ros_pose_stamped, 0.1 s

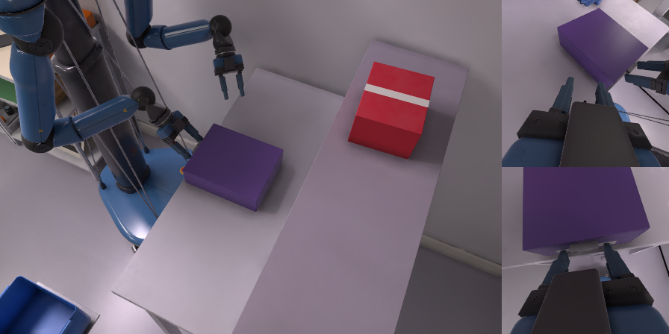R 351 -76 56, 68 0 -73, 1 -100 0, 68. L 407 122 140, 51 -60 -61, -76 -65 0, 44. Base. Camera 883 -717 1195, -24 48 -84, 90 44 -1
right_pose: {position: {x: 0.3509, y: -0.0761, z: 0.0559}, orientation: {x: -0.931, y: -0.003, z: -0.365, w: 0.001}}
right_gripper: {position: 0.0679}
left_pose: {position: {x: 0.4067, y: 0.1223, z: 0.1400}, orientation: {x: 0.815, y: -0.378, z: 0.399, w: 0.186}}
left_gripper: {position: 0.0437}
base: {forward: 0.0000, left: 0.0000, turn_left: 0.000}

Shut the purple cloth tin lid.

right_pose: {position: {x: 0.3478, y: -0.0778, z: 0.0617}, orientation: {x: -0.931, y: -0.005, z: -0.365, w: -0.003}}
left_pose: {position: {x: 0.4069, y: 0.1223, z: 0.1399}, orientation: {x: 0.815, y: -0.378, z: 0.399, w: 0.186}}
base: {forward: 0.0002, left: 0.0000, turn_left: 0.000}
